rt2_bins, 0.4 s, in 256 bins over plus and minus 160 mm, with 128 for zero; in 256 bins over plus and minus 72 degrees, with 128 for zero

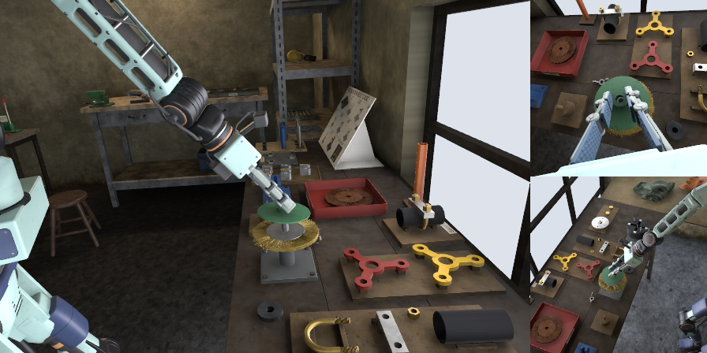R 579 -161 167, 61 0 -79, 0 -100 0, 27. Base. Camera 304 -790 471, 34 88 -34, 92 -38 -7

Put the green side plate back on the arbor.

0 127 128 124 128 128 128 232 128 128 128
